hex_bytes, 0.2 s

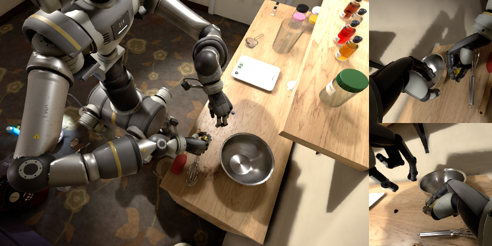R 80 649 278, 46 57 68, 84 -2 -55, 0, tips 15 32 103, 14 46 104, 6 38 53, -9 36 48, -19 35 43. L 108 585 310, 6 100 -4, -47 6 88, 26, tips 12 -20 104, 20 -59 106, 5 -59 105, -8 -34 55, -18 -33 49. Camera 769, 0 89 45, 100 0 0

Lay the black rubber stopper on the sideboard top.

7657EF71781F8867FFFFF80080080080080080080080080080080080080080080068E88B82E7FF7F577EAA9800800800800800800800800800800800800800800800
